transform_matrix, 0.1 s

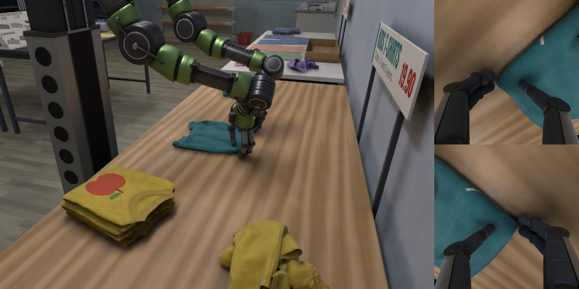R 527 -66 22, -10 9 -99, 69 -71 -13, 39, tips 0 -29 146, 12 28 147, -12 28 147. L 524 94 21, -9 -10 -99, -71 -69 13, 39, tips 0 28 145, 12 -28 147, -12 -28 146. Base. Camera 716 -988 504, -24 86 -45, 96 28 0
right matrix: 0.714 0.694 -0.096 0.527 0.700 -0.708 0.092 -0.066 -0.004 -0.133 -0.991 0.022; gripper: 0.039; thumb: 0.000 -0.029 0.146; index: 0.012 0.028 0.147; middle: -0.012 0.028 0.147
left matrix: 0.697 -0.711 -0.092 0.524 -0.717 -0.690 -0.099 0.094 0.007 0.135 -0.991 0.021; gripper: 0.039; thumb: 0.000 0.028 0.145; index: 0.012 -0.028 0.147; middle: -0.012 -0.028 0.146
base: 0.000 0.000 0.000

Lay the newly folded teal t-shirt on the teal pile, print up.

right matrix: 0.714 0.693 -0.095 0.528 0.700 -0.708 0.092 -0.066 -0.004 -0.132 -0.991 0.022; gripper: 0.032; thumb: 0.000 -0.024 0.146; index: 0.012 0.023 0.147; middle: -0.012 0.022 0.147
left matrix: 0.697 -0.710 -0.101 0.523 -0.717 -0.690 -0.101 0.093 0.002 0.143 -0.990 0.020; gripper: 0.034; thumb: 0.000 0.025 0.146; index: 0.012 -0.022 0.147; middle: -0.012 -0.024 0.147
